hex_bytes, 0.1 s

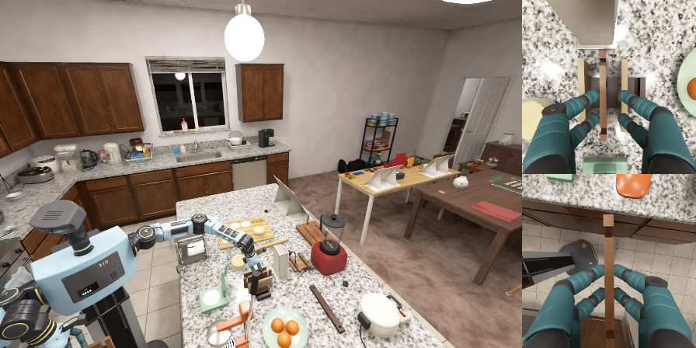R -585 771 396, 22 97 13, 50 1 -87, 5, tips 19 -11 130, 19 11 130, -19 11 130, -19 -10 130. L -41 994 919, 24 97 9, 35 0 -94, 25, tips 19 20 131, 19 -21 131, -19 -21 131, -19 21 131. Base. Camera 1127, -1 40 92, 100 2 0

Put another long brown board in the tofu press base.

800800800800800800FFF8008008008008008008008008008008008007ED7E389780A7FF7DDC6C800800800800800800800800800800800800800800800
